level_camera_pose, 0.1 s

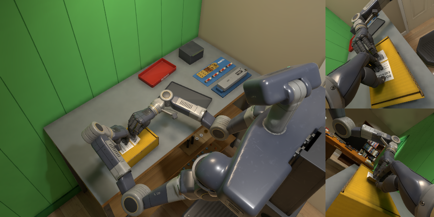R -140 1056 710, -50 71 -49, -51 -70 -50, 0, tips 15 38 125, 21 52 124, 5 52 124, -14 50 122, -28 50 109. L -194 1064 660, -2 100 -1, -64 -2 -77, 19, tips 15 -28 124, 21 -62 125, 4 -63 125, -13 -65 121, -28 -67 110. Base. Camera 1147, -1 77 64, 100 1 0
R465764427450571451449430450000t500500500i500500500m500500500r500500500l500500500 L452766415498600499436498423019t500500500i500500500m500500500r500500500l500500500 B500500500

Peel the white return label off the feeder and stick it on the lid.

R465764428450571451449430450004t500497500i500504500m500504500r500503500l500504500 L452769415499600499436498423021t501498500i500495502m500499501
